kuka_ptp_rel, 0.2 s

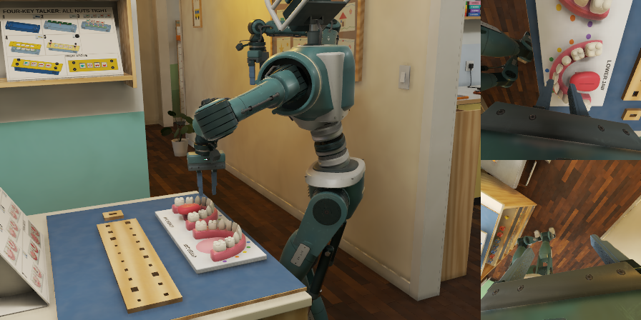R joints -5 116 23 119 -60 92 -144, 335 -345 1165, 0 0 -100, 0 -100 0, 110. L joints 59 74 -85 135 -113 79 3, 291 267 892, 0 -1 -100, 87 50 0, 29. Torso joints 441. Base. Camera -327 1579 1371, 35 -90 -26, -93 -36 -2

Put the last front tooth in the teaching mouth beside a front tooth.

L: PTP_REL {A1 4.01, A2 2.30, A3 3.87, A4 -3.90, A5 7.47, A6 2.69, A7 -7.34}
